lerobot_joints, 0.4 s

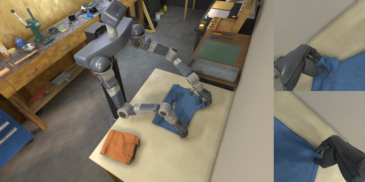R joints 14 32 -24 79 6 -71 11, 610 -178 817, 2 -1 -100, 100 1 2, 17, tips 15 27 125, 21 57 126, 4 61 125, -12 62 121, -28 63 109. L joints 21 62 -75 60 33 -58 44, 671 118 816, 2 0 -100, -100 0 -2, 21, tips 15 -28 124, 21 -65 125, 4 -63 125, -13 -58 122, -28 -63 109. Torso joints 549. Base. Camera 715 -729 1859, -41 53 -75, 85 51 -10
{"right_j1.pos": 13.5, "right_j2.pos": 32.3, "right_j3.pos": -23.9, "right_j4.pos": 79.3, "right_j5.pos": 5.8, "right_j6.pos": -71.2, "right_j7.pos": 10.9, "right_grip.pos": 18, "right_thumb_x.pos": 14.5, "right_thumb_y.pos": 27.0, "right_thumb_z.pos": 125.0, "right_index_x.pos": 21.0, "right_index_y.pos": 57.2, "right_index_z.pos": 125.8, "right_middle_x.pos": 4.1, "right_middle_y.pos": 60.6, "right_middle_z.pos": 125.2, "right_ring_x.pos": -12.5, "right_ring_y.pos": 61.8, "right_ring_z.pos": 121.4, "right_little_x.pos": -27.8, "right_little_y.pos": 63.1, "right_little_z.pos": 109.4, "left_j1.pos": 20.9, "left_j2.pos": 62.1, "left_j3.pos": -75.4, "left_j4.pos": 59.7, "left_j5.pos": 33.4, "left_j6.pos": -57.6, "left_j7.pos": 44.1, "left_grip.pos": 22, "left_thumb_x.pos": 14.5, "left_thumb_y.pos": -27.6, "left_thumb_z.pos": 124.4, "left_index_x.pos": 20.5, "left_index_y.pos": -64.8, "left_index_z.pos": 125.0, "left_middle_x.pos": 4.1, "left_middle_y.pos": -63.3, "left_middle_z.pos": 125.0, "left_ring_x.pos": -12.8, "left_ring_y.pos": -58.0, "left_ring_z.pos": 122.0, "left_little_x.pos": -27.6, "left_little_y.pos": -62.8, "left_little_z.pos": 109.1, "t1.pos": 548.7, "forward.pos": 0.0, "left.pos": 0.0, "turn_left.pos": 0.0}

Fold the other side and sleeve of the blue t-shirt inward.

{"right_j1.pos": 13.5, "right_j2.pos": 32.2, "right_j3.pos": -23.9, "right_j4.pos": 78.8, "right_j5.pos": 5.7, "right_j6.pos": -70.5, "right_j7.pos": 10.9, "right_grip.pos": 0, "right_thumb_x.pos": 14.6, "right_thumb_y.pos": 35.0, "right_thumb_z.pos": 124.0, "right_index_x.pos": 21.0, "right_index_y.pos": 49.5, "right_index_z.pos": 125.1, "right_middle_x.pos": 4.1, "right_middle_y.pos": 52.6, "right_middle_z.pos": 125.3, "right_ring_x.pos": -12.5, "right_ring_y.pos": 53.2, "right_ring_z.pos": 121.5, "right_little_x.pos": -27.9, "right_little_y.pos": 53.2, "right_little_z.pos": 109.5, "left_j1.pos": 20.9, "left_j2.pos": 61.8, "left_j3.pos": -75.5, "left_j4.pos": 59.1, "left_j5.pos": 33.2, "left_j6.pos": -57.0, "left_j7.pos": 44.0, "left_grip.pos": 9, "left_thumb_x.pos": 15.4, "left_thumb_y.pos": -33.9, "left_thumb_z.pos": 124.5, "left_index_x.pos": 21.5, "left_index_y.pos": -58.4, "left_index_z.pos": 125.1, "left_middle_x.pos": 4.2, "left_middle_y.pos": -55.8, "left_middle_z.pos": 125.1, "left_ring_x.pos": -12.8, "left_ring_y.pos": -48.3, "left_ring_z.pos": 121.1, "left_little_x.pos": -27.7, "left_little_y.pos": -54.7, "left_little_z.pos": 109.1, "t1.pos": 548.2, "forward.pos": -0.1, "left.pos": 0.0, "turn_left.pos": 0.0}
